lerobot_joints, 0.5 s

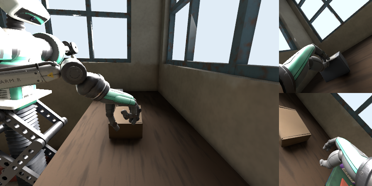R joints 33 69 -27 106 78 -50 -7, 531 -296 154, 14 9 -99, 85 49 17, 40, tips 15 20 124, 23 74 125, 6 75 125, -10 41 66, -22 39 60. L joints 3 100 -72 116 -77 -81 161, 353 458 82, 83 10 -56, -55 -6 -83, 0, tips 15 -40 123, 25 -53 126, 6 -54 125, -10 -40 59, -21 -40 54. Torso joints 271. Base. Camera 554 -697 360, 6 97 -25, 100 -5 2
{"right_j1.pos": 32.6, "right_j2.pos": 69.1, "right_j3.pos": -26.9, "right_j4.pos": 106.2, "right_j5.pos": 78.2, "right_j6.pos": -50.4, "right_j7.pos": -6.8, "right_grip.pos": 41, "right_thumb_x.pos": 14.9, "right_thumb_y.pos": 19.7, "right_thumb_z.pos": 124.4, "right_index_x.pos": 23.4, "right_index_y.pos": 74.4, "right_index_z.pos": 125.5, "right_middle_x.pos": 6.3, "right_middle_y.pos": 74.5, "right_middle_z.pos": 125.0, "right_ring_x.pos": -9.9, "right_ring_y.pos": 40.5, "right_ring_z.pos": 66.0, "right_little_x.pos": -21.6, "right_little_y.pos": 38.7, "right_little_z.pos": 59.5, "left_j1.pos": 3.2, "left_j2.pos": 100.2, "left_j3.pos": -71.5, "left_j4.pos": 116.4, "left_j5.pos": -76.7, "left_j6.pos": -80.8, "left_j7.pos": 161.4, "left_grip.pos": 0, "left_thumb_x.pos": 15.4, "left_thumb_y.pos": -40.1, "left_thumb_z.pos": 123.5, "left_index_x.pos": 25.0, "left_index_y.pos": -53.4, "left_index_z.pos": 126.4, "left_middle_x.pos": 6.2, "left_middle_y.pos": -54.0, "left_middle_z.pos": 124.7, "left_ring_x.pos": -9.6, "left_ring_y.pos": -39.9, "left_ring_z.pos": 59.2, "left_little_x.pos": -21.2, "left_little_y.pos": -40.1, "left_little_z.pos": 53.7, "t1.pos": 271.0, "forward.pos": 0.0, "left.pos": 0.0, "turn_left.pos": 0.0}

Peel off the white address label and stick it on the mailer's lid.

{"right_j1.pos": 32.5, "right_j2.pos": 69.3, "right_j3.pos": -26.9, "right_j4.pos": 106.3, "right_j5.pos": 78.3, "right_j6.pos": -50.3, "right_j7.pos": -6.8, "right_grip.pos": 42, "right_thumb_x.pos": 15.1, "right_thumb_y.pos": 19.3, "right_thumb_z.pos": 124.4, "right_index_x.pos": 23.4, "right_index_y.pos": 74.6, "right_index_z.pos": 125.5, "right_middle_x.pos": 6.3, "right_middle_y.pos": 74.6, "right_middle_z.pos": 124.2, "right_ring_x.pos": -9.9, "right_ring_y.pos": 40.6, "right_ring_z.pos": 66.1, "right_little_x.pos": -21.4, "right_little_y.pos": 38.7, "right_little_z.pos": 59.5, "left_j1.pos": 2.6, "left_j2.pos": 104.3, "left_j3.pos": -73.0, "left_j4.pos": 120.4, "left_j5.pos": -76.5, "left_j6.pos": -82.9, "left_j7.pos": 161.8, "left_grip.pos": 0, "left_thumb_x.pos": 16.2, "left_thumb_y.pos": -48.4, "left_thumb_z.pos": 120.6, "left_index_x.pos": 22.2, "left_index_y.pos": -43.9, "left_index_z.pos": 122.8, "left_middle_x.pos": 5.8, "left_middle_y.pos": -49.4, "left_middle_z.pos": 122.5, "left_ring_x.pos": -10.6, "left_ring_y.pos": -41.6, "left_ring_z.pos": 56.5, "left_little_x.pos": -21.4, "left_little_y.pos": -41.7, "left_little_z.pos": 50.6, "t1.pos": 271.0, "forward.pos": 0.2, "left.pos": 0.0, "turn_left.pos": 0.0}
